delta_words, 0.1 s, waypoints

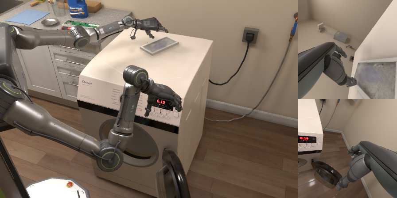R 31 834 968, 0 100 0, 93 0 37, 114, tips 18 -13 147, 25 124 148, 5 125 149, -15 125 145, -33 123 122. L 46 887 1804, 49 73 47, -87 45 20, 60, tips 18 -2 148, 18 -109 149, 7 -52 89, -12 -48 79, -26 -46 71. Camera 1967, -2 62 78, 100 3 0

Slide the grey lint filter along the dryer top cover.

R right 0 L left 33 near 20 cw 1 tipleft 20 open 1t500500500i500499500m500499500l500500500
